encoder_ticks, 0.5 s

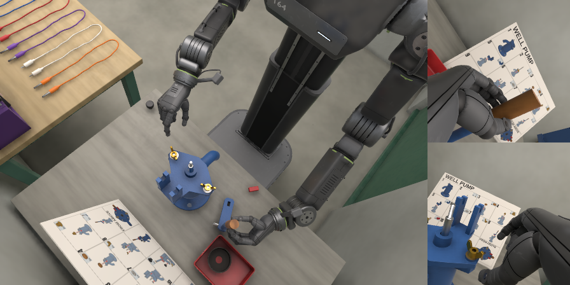R joints -24 13 -14 128 6 -39 23, 402 -103 272, 35 37 -86, 93 -1 38, 33, tips 12 8 104, 12 70 105, 5 37 63, -9 34 55, -18 32 50. L joints -7 9 2 68 134 -41 -25, 472 181 187, 45 -88 15, -88 -41 26, 19, tips 9 -22 104, 18 -52 105, 3 -54 105, -11 -57 102, -25 -53 92. Torso joints 901. Base. Camera 616 144 962, -34 -20 -92, -68 73 9
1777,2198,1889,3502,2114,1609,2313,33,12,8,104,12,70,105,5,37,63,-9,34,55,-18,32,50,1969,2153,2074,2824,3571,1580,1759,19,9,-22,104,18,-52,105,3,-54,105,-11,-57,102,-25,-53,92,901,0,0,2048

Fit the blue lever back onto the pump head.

1777,2198,1889,3500,2114,1611,2312,33,13,8,104,13,71,105,5,37,63,-9,34,55,-18,33,49,1958,2412,1898,3161,3520,1771,2102,4,17,-45,96,17,-43,102,3,-48,103,-10,-52,101,-23,-49,91,902,0,0,2048
